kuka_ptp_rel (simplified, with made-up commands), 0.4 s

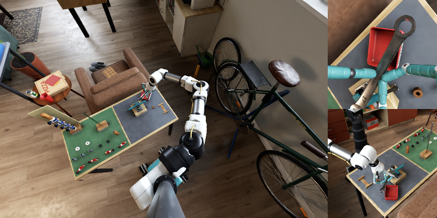R joints 68 58 -84 73 -89 55 -2, 644 -322 100, 28 23 -93, -93 -20 -32, 6, tips 0 -18 167, 4 3 166, -4 3 166. Torso joints 404. Camera 36 -49 1167, 33 -26 -91, -63 -78 0

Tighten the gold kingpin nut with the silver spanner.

PTP_REL {A1 -0.17, A2 -11.52, A3 2.40, A4 -16.23, A5 7.12, A6 7.96, A7 -32.38}
GRIP(6.5)
